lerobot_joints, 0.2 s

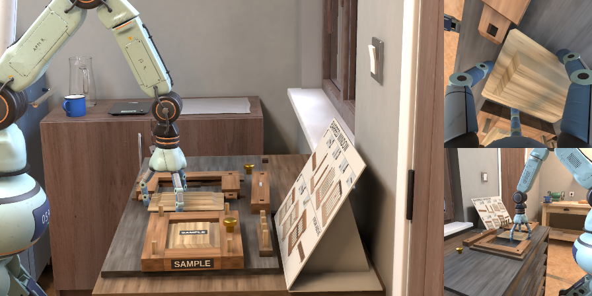R joints 2 27 120 1 26 -2, 387 -10 41, -4 0 -100, 100 -1 -4, 124, tips 0 -53 149, 71 33 145, -72 33 145. Torso joints 265. Base. Camera 532 -1832 672, 0 97 -26, 100 -1 -2
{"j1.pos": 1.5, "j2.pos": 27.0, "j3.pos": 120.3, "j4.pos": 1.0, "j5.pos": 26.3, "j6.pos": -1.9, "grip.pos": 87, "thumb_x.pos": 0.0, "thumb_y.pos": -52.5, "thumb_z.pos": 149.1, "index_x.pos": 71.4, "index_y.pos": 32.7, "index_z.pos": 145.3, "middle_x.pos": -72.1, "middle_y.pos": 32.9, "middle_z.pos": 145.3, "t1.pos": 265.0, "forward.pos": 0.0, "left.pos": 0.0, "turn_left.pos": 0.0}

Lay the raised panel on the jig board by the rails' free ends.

{"j1.pos": 0.8, "j2.pos": 27.7, "j3.pos": 120.6, "j4.pos": 0.9, "j5.pos": 25.0, "j6.pos": -1.1, "grip.pos": 77, "thumb_x.pos": 0.0, "thumb_y.pos": -45.9, "thumb_z.pos": 149.0, "index_x.pos": 5.5, "index_y.pos": 22.0, "index_z.pos": 141.3, "middle_x.pos": -5.1, "middle_y.pos": 22.5, "middle_z.pos": 142.3, "t1.pos": 265.1, "forward.pos": -0.1, "left.pos": -0.1, "turn_left.pos": 0.0}
